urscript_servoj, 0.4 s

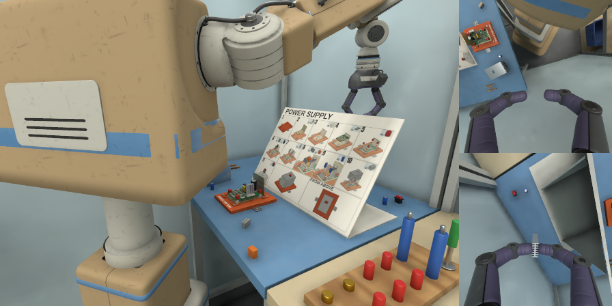R joints 130 46 -135 63 -84 28 -8, 440 -519 238, 9 -2 -100, -28 96 -4, 4, tips 0 -11 129, 0 9 130. L joints 149 17 -94 109 -84 57 123, 264 138 379, 0 0 -100, -51 86 0, 25, tips 0 21 130, 0 -20 130. Torso joints 538. Base. Camera -386 -371 350, 91 31 -27, 31 -95 -3
servoj([2.2646, 0.8037, -2.3538, 1.0933, -1.4646, 0.4820, -0.1323]) # right
rq_move(246) # right
set_thumb([0.000, -0.011, 0.129]) # right
set_index([0.000, 0.009, 0.130]) # right
servoj([2.5969, 0.3029, -1.6468, 1.9020, -1.4614, 0.9869, 2.1500]) # left
rq_move(205) # left
set_thumb([0.000, 0.021, 0.130]) # left
set_index([0.000, -0.020, 0.130]) # left
set_torso([0.538])
set_base([0.000, 0.000, 0.0000])

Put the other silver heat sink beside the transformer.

servoj([2.4643, 0.6430, -2.4352, 1.3363, -1.4035, 0.6371, -0.2321]) # right
rq_move(255) # right
set_thumb([0.000, -0.007, 0.127]) # right
set_index([0.000, 0.003, 0.126]) # right
servoj([2.5974, 0.3020, -1.6469, 1.9005, -1.4615, 0.9871, 2.1493]) # left
rq_move(206) # left
set_thumb([0.000, 0.022, 0.130]) # left
set_index([0.000, -0.021, 0.131]) # left
set_base([0.000, 0.000, 0.0003])
